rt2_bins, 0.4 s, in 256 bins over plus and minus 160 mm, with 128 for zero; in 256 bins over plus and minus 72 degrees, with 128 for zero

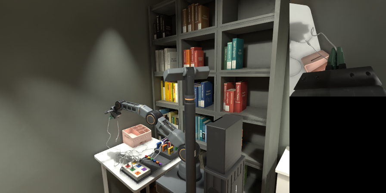R 771 130 333, 71 13 -70, 69 12 72, 3. Base. Camera -495 832 762, 74 -65 -18, -67 -74 -6

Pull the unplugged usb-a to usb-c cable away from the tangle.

0 125 132 101 126 137 128 253 128 128 128
